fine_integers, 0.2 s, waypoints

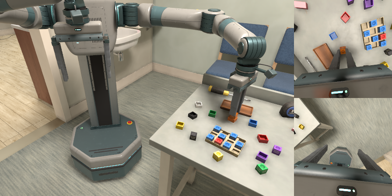R 602 29 228, 0 0 -100, 0 -100 0, 128. L 655 583 48, 2 3 -100, 51 -86 -1, 21. Camera 1201 121 498, -83 15 -53, 18 98 0
60186,2869,22795,31395,-13,-34,12800,65457,58316,4760,-30101,-8245,-390,2110

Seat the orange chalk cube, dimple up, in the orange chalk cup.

60194,2834,22781,31405,-14,-19,12800,65473,58298,3760,-30110,-8241,-410,1621
